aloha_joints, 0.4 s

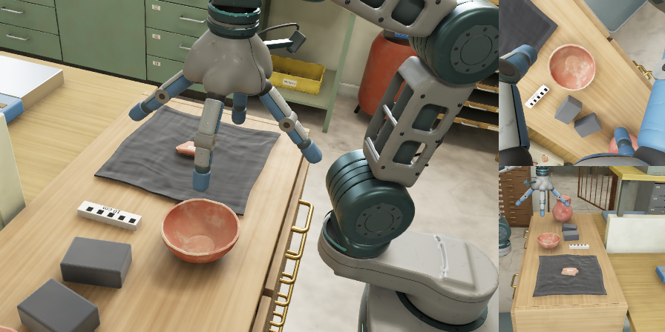R joints -1 -18 -17 97 0 100 -70, 444 82 229, 0 0 -100, 0 100 0, 149, tips 0 -84 158, 124 0 138, 0 85 158, -124 0 138. Torso joints 531. Camera 312 588 578, 14 -79 -59, -96 -25 11
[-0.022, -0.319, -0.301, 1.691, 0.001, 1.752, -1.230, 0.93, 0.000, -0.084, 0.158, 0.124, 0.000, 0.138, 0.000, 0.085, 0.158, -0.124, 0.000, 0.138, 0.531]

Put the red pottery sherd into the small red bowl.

[0.157, -0.295, -0.244, 1.763, -0.003, 1.623, -1.421, 0.75, 0.000, -0.068, 0.158, 0.125, 0.000, 0.138, 0.000, 0.069, 0.158, -0.125, 0.000, 0.138, 0.531]
